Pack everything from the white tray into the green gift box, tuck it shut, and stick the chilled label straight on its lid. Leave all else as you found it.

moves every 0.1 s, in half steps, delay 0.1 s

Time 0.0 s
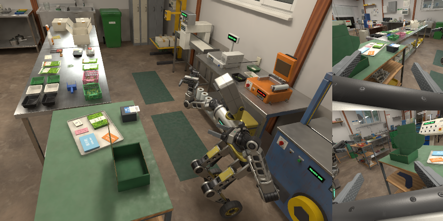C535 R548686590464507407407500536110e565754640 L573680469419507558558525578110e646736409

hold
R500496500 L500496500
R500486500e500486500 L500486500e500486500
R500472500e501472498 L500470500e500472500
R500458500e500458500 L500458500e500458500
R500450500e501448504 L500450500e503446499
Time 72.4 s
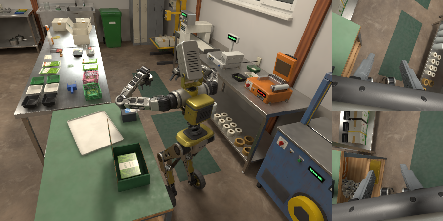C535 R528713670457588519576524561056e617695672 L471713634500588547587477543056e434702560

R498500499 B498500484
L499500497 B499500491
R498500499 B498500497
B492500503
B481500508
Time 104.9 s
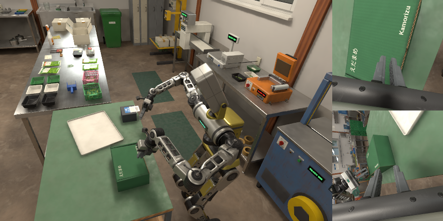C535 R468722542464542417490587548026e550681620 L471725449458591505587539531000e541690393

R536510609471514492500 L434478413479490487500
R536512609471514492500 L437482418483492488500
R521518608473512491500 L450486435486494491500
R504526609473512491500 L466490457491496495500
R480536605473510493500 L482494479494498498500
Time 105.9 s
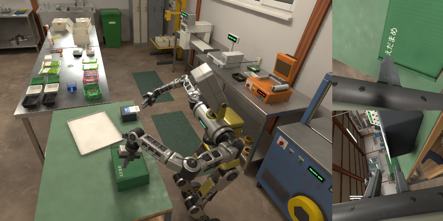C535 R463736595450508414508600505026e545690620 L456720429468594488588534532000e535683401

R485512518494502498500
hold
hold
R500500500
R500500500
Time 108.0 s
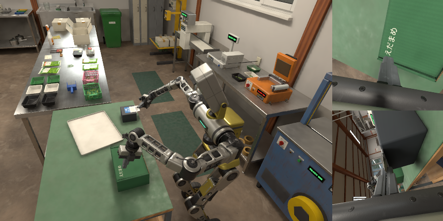C535 R456735588450506414508600503000e542691619 L456720429468594488588534532000e535683401

R502424488e545490511
R504430461498500499500e544494508
R505448434496498501500
R507472408495498503500
R510490394495500503500
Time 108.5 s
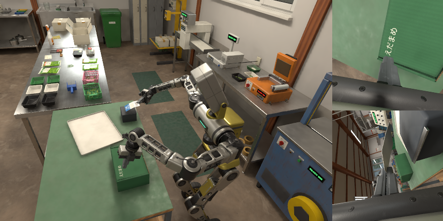C535 R457719578450505413508600501000e551689621 L456720429468594488588534532000e535683401

R511498386495500503500
R509500383495498503500
R510500381495498503500
R510500381495498503500
R512502380
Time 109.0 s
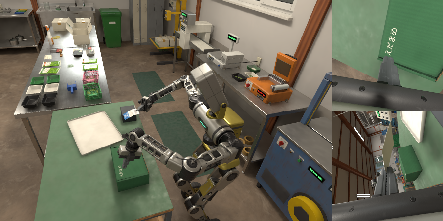C535 R460719547451500413505600497000e547690620 L456720429468594488588534532000e535683401

R510502381498498499500
R511500384
R511500386
R510502394503500499500
R507502401503500497500
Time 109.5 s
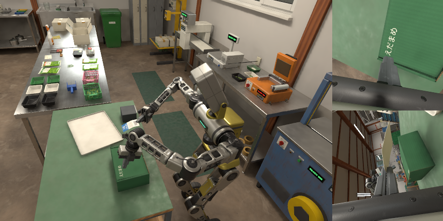C535 R463719515452499412506600495000e529693615 L456720429468594488588534532000e535683401

R506504405503500497500
R508504406505500497500e423502453
R508502406506500496500e420494442
R507502397506500496500e413486427
R507504389508500496500e408478408
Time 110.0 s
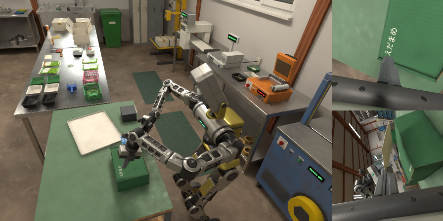C535 R466720489453504412509600499000e508693600 L456720429468594488588534532000e535683401

R507506389508500496500e414470396 Le500498500
R508504393506500496500e428474392
R507504416506500496500
R506500443
R503500472
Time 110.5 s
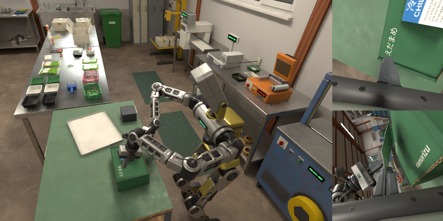C535 R468721462454510412513599505000e492687576 L456720429468594488588534532000e535683401

hold
hold
hold
hold
hold
R500518500 L492500516
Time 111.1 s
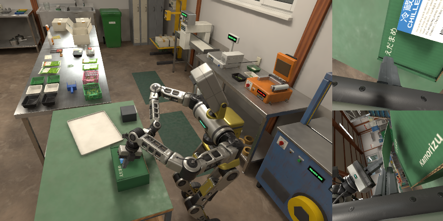C535 R468721460454510412513599505000e492686575 L456720429468594488588534532000e535683401

R500536500 L484502537
R498542499501502498500 L472502565
R498536499 L464504583
R500528500500500500500 L465514585
R499520502 L469526574
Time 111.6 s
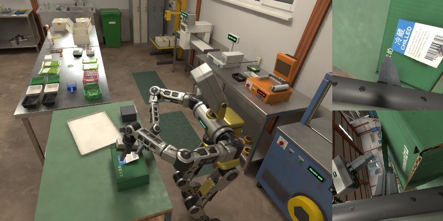C535 R468730460453511412513599505000e491693573 L449721446468594488588534532000e528682416

R500510500 L480542546
L491550522
L496546505
L499536502
L500522500
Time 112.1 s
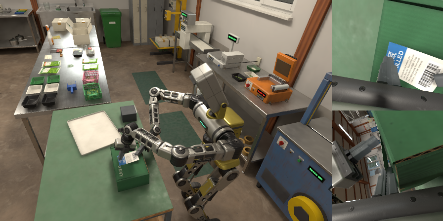C535 R468731460453511412513599505000e491693573 L446732452468594488588534532000e525687422

L501512498
hold
R500500500500500500510
R500496500 L501506498
R501492503
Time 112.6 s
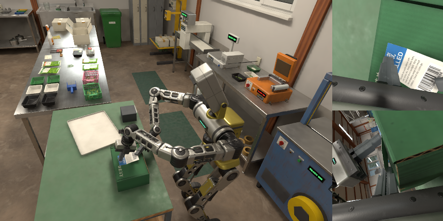C535 R468731460453511412513599505000e491693573 L446733452467594488588535532000e525688422

R508492515 L501506498500500500500
R518492533 L501504498
R530486563 L497496495
R529480583 L503488497
R516464592 L532488511
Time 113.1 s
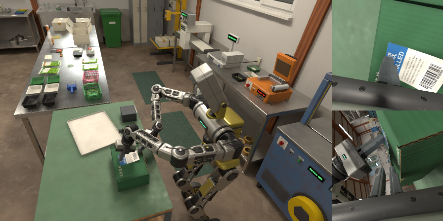C535 R473727472453511412513599505010e497691586 L446732452467594488588535532000e526687421

R502450595500500500540 L561496520
R495440597500500500540 L549512516
R491438596500500500540 L519520506
R490442594500500500540 L502516501
R490446587500500500531
